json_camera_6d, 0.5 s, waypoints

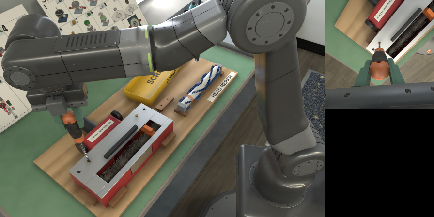R -216 34 629, 3 67 74, 99 -13 8, 31. Base. Camera 1600, -3 -67 -74
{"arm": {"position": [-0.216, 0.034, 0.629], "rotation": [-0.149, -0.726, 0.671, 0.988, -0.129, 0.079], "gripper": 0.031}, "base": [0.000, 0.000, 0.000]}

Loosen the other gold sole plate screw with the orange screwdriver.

{"arm": {"position": [-0.216, 0.035, 0.632], "rotation": [-0.970, -0.156, 0.189, 0.242, -0.721, 0.649], "gripper": 0.022}, "base": [0.000, 0.000, 0.000]}
